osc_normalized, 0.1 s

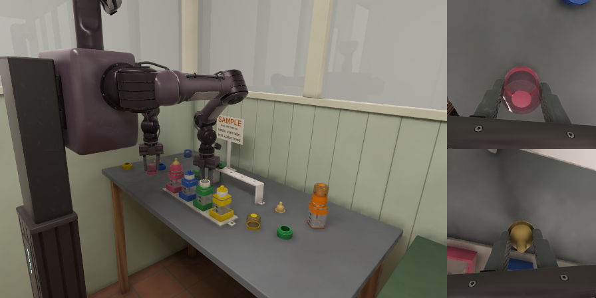R 489 -37 54, 1 -1 -100, 25 -97 1, 29. L 399 257 60, 1 0 -100, 89 -45 1, 47. Base. Camera -276 -826 518, 71 65 -27, 68 -73 4

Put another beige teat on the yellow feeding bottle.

[-0.060, -0.110, 0.121, 0.000, 0.000, 0.000, 0.55, 0.000, -0.109, 0.126, 0.000, 0.000, 0.000, 0.33, 0.000, 0.000, 0.000]
